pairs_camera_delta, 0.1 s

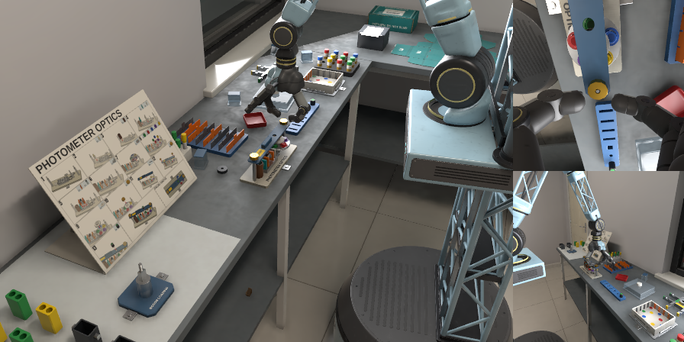R 88 -167 1598, 1 82 57, -82 -32 48, 30, tips 0 -28 158, 30 118 163, 0 25 160, -30 119 161. Base. Camera 888, -1 -82 -58

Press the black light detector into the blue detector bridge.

position x=+10 y=-22 z=+12 rotation rx=-0.1 ry=-5.1 rz=-3.3 grip=-6 thumb thumb_x=+0 thumb_y=+3 thumb_z=-1 index index_x=+0 index_y=+6 index_z=-6 middle middle_x=+0 middle_y=-3 middle_z=-1 ring ring_x=+0 ring_y=+6 ring_z=-4 | base forward=+0 left=+0 turn_left=+0.0
